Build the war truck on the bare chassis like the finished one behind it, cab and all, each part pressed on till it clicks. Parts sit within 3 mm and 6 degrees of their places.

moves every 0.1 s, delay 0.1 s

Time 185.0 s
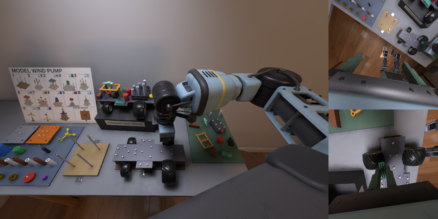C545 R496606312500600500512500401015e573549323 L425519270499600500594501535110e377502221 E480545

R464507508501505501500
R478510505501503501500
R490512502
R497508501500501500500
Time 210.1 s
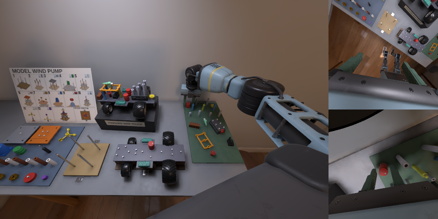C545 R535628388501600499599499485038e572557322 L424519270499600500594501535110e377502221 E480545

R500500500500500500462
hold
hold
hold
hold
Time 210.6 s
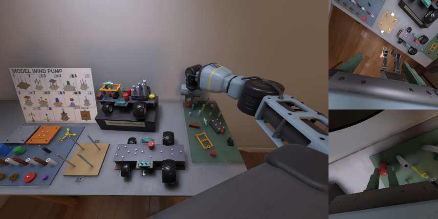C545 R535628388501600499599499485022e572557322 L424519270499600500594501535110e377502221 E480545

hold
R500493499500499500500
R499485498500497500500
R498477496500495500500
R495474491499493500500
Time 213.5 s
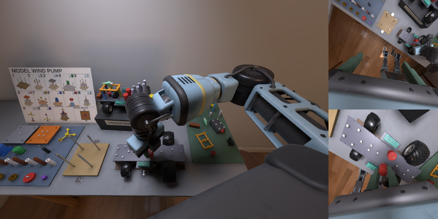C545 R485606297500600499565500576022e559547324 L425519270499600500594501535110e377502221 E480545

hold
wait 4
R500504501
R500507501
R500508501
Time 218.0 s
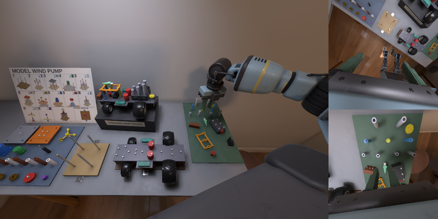C545 R556610364501600499598500519026e610547309 L425519270499600500594501535110e377502221 E480545

R535506532500509500500
R529506527501507499500
R519507518501505499500
R510508510501503500500
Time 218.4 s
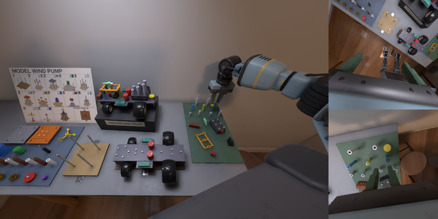C545 R571613378500600499600500505026e607549311 L425519270499600500594501535110e377502221 E480545

R503506504
R501502501
hold
hold
hold
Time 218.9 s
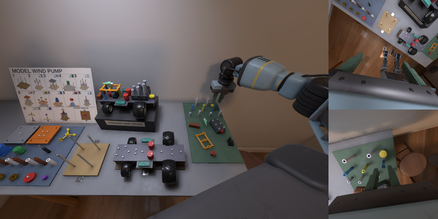C545 R574615381500600499600500503026e606550311 L425519270499600500594501535110e377502221 E480545

R500505499
R500511499e499500501
R501517499499500499500
R500519500
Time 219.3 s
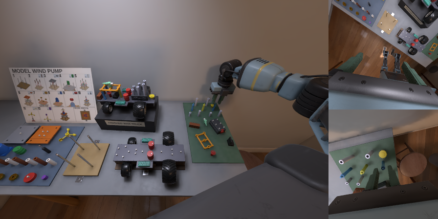C545 R574618381501600499600499503026e606550311 L425519270499600500594501535110e377502221 E480545

R500518500
R500512500
R500506500
hold
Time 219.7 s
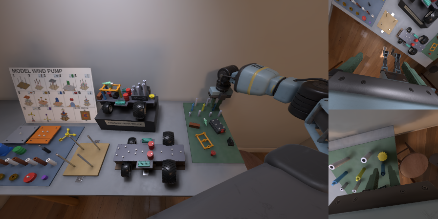C545 R574625380501600499600499503026e605553312 L425519270499600500594501535110e377502221 E480545

hold
R500500500501500500474
hold
hold
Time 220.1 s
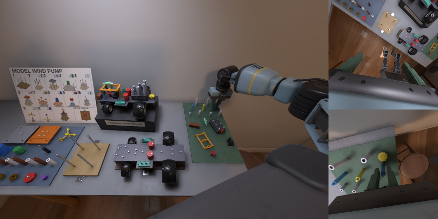C545 R574625380501600500600499503013e605553312 L425519270499600500594501535110e377502221 E480545

hold
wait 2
R499493500
R499484499
R497475498
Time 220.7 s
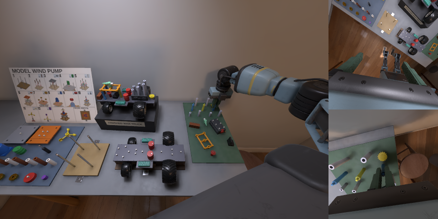C545 R574624380501600500600499503010e605552312 L425519270499600500594501535110e377502221 E480545

R494471495
R486474490
R477481484499500500500
R467485477
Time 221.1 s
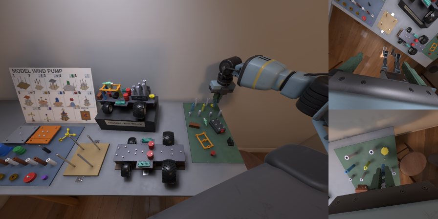C545 R571613378501600500600499503010e608548311 L425519270499600500594501535110e377502221 E480545

R461486473
R458487471
R457488470e494493504
R457489470
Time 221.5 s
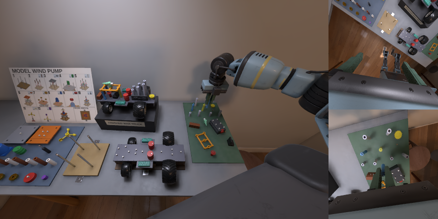C545 R555606367501600500600499503010e608546311 L425519270499600500594501535110e377502221 E480545

R456489471
R457490471
R457490471
R457490470
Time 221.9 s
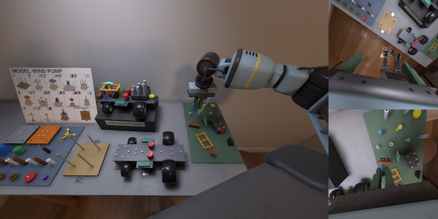C545 R536602353501600500600499503010e602544314 L425519270499600500594501535110e377502221 E480545

R457490470e476493511
R456490471
R456492471
R457494470
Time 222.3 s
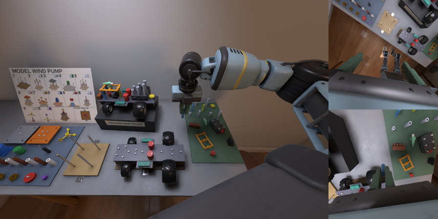C545 R517597340501600500600499503010e591542319 L425519270499600500594501535110e377502221 E480545

R457495470
R456495470
R456496470e459494506
R456497470
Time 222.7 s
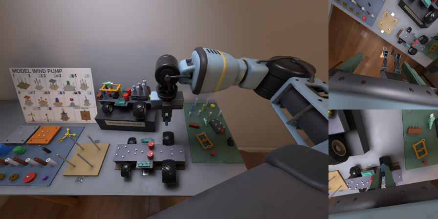C545 R498595327501600500600499503010e575541323 L424519270499600500594501535110e377502221 E480545

R456498470
R456502470
R457506471
R458510471
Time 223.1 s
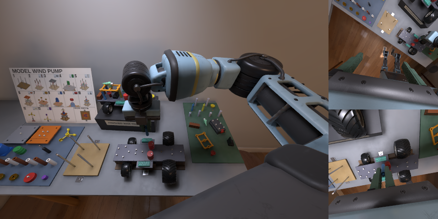C545 R479594313501600499600499503010e555540323 L424519270499600500594501535110e377502221 E480545

R459512472
R465515476
R473517482
R484516490
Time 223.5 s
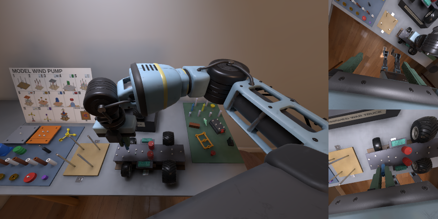C545 R462599301501600499600499503010e537543320 L424519270499600500594501535110e377502221 E480545

R493513496
R499507499
R500503500
hold
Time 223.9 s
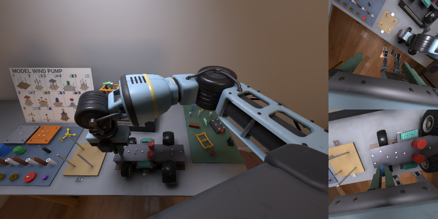C545 R457605298501600499600499503010e532546318 L424519270499600500594501535110e377502221 E480545

R500500500
hold
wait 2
R501502500
R501505500
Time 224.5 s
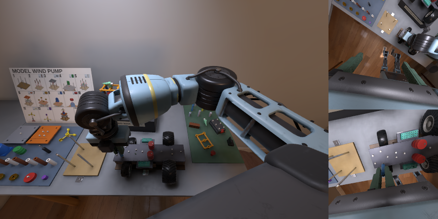C545 R457605298501600499600499503010e532546318 L424519270499600500594501535110e377502221 E480545

R501507500
R501508501
R502509501
R502511501
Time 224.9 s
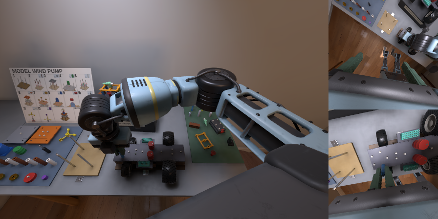C545 R457607298501600499600499503010e532548318 L424519270499600500594501535110e377502221 E480545

R503512502
R504516502
R504516502
hold
